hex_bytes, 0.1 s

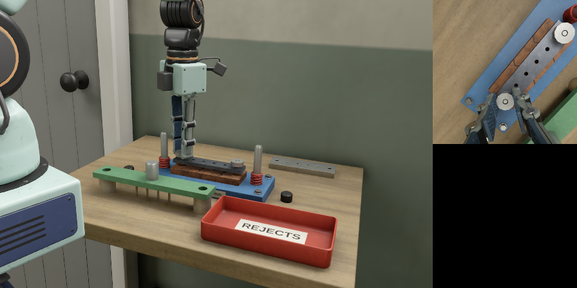R -65 274 803, 1 100 0, 55 0 -84, 25. Base. Camera 355, 1 31 95, 100 -3 0

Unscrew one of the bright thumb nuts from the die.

8098058007FE7FB84EB79800800800
